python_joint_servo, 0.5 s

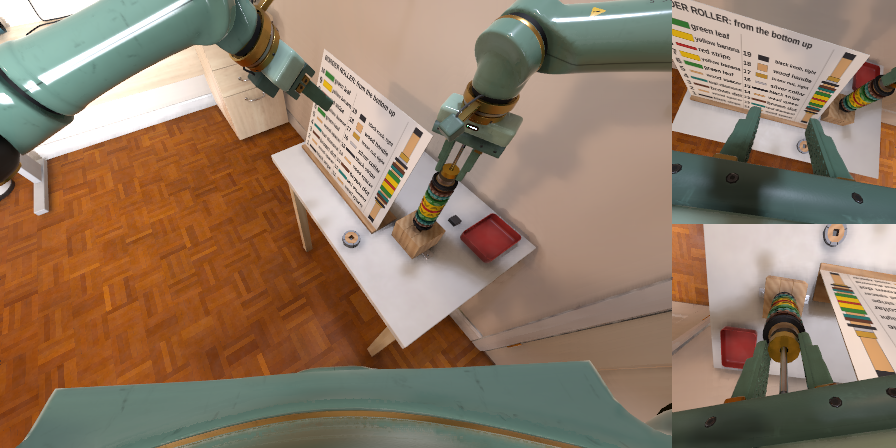R joints 120 46 -119 106 -105 88 -112, 479 -236 977, 0 0 -100, 63 78 0, 31. L joints 91 28 -73 94 101 -75 -152, 579 13 1069, 35 -55 -76, -84 -54 0, 48. Torso joints 309. Base. Camera 146 -3 1330, 53 -2 -85, -5 -100 0
right.servo_j([2.088, 0.798, -2.072, 1.853, -1.829, 1.534, -1.949])
right.gripper.move(0.031)
left.servo_j([1.593, 0.497, -1.277, 1.645, 1.758, -1.308, -2.652])
left.gripper.move(0.048)
torso.move(0.309)
base.move(0.000, 0.000, 0.000)

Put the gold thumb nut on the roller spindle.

right.servo_j([2.034, 0.820, -2.003, 1.857, -1.883, 1.584, -0.858])
right.gripper.move(0.021)
